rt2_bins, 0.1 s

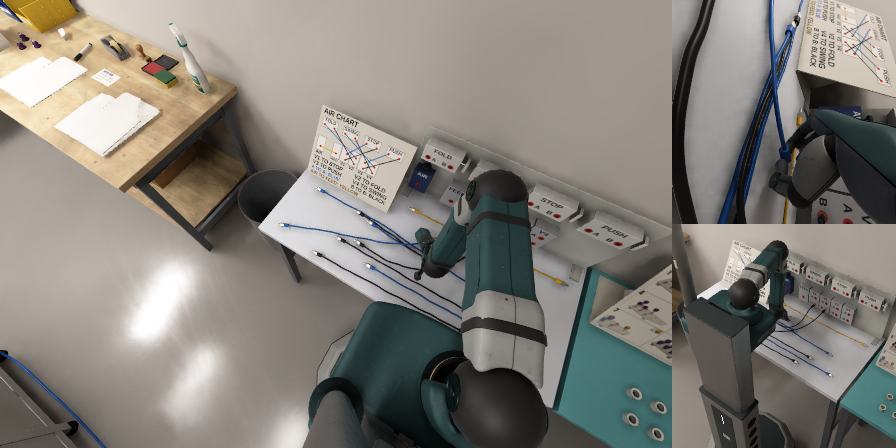R 532 110 862, 51 -36 -78, 57 82 0, 1, tips 18 35 105, 18 59 107, 6 45 63. Base. Camera -6 205 1846, 38 22 -90, 50 -86 0

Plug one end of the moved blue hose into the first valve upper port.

0 130 125 139 124 130 129 255 128 126 129 128 130 129 128 128 128 128 128 128
